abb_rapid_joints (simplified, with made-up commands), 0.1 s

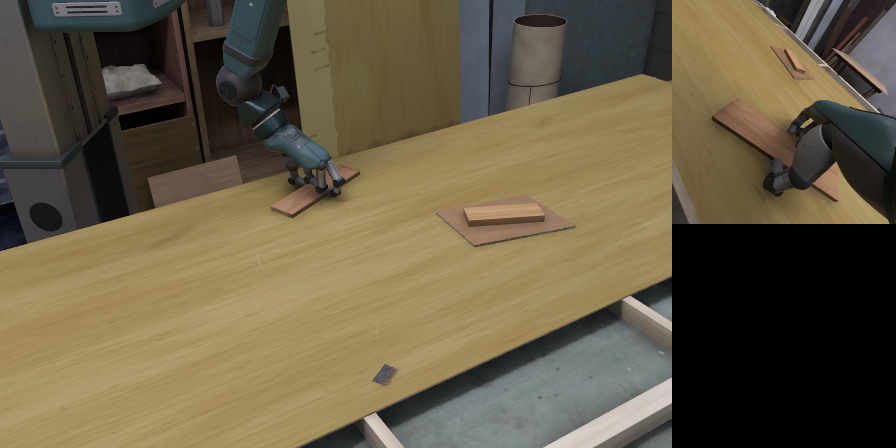R joints 19 74 130 -61 16, 401 -90 30, 9 15 -98, 85 -52 0, 28, tips 17 18 107, 16 77 108, 6 45 63. Torso joints 829. Camera 564 -1150 602, -11 85 -51, 99 10 -4
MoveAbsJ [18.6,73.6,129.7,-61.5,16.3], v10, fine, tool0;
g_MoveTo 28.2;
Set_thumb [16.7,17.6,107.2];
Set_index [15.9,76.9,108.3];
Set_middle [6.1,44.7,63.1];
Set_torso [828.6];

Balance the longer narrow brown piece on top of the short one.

MoveAbsJ [18.6,72.3,130.9,-61.5,16.4], v60, fine, tool0;
g_MoveTo 13.5;
Set_thumb [16.1,22.6,108.7];
Set_index [16.3,70.9,107.3];
Set_middle [6.1,44.8,63.1];
